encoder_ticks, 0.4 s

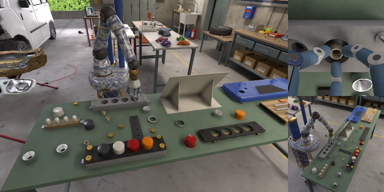R joints -35 28 11 125 -11 28 -14, 324 259 57, 1 0 -100, 36 93 0, 22, tips 0 -18 147, 16 10 147, -17 10 147. Torso joints 585. Base. Camera 1251 267 700, -82 6 -57, 6 100 1
1646,2361,2170,3471,1920,2368,1889,22,0,-18,147,16,10,147,-17,10,147,585,0,0,2048

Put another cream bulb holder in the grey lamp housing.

1648,2356,2172,3472,1922,2373,1887,26,0,-20,147,18,10,147,-18,11,147,585,0,0,2048
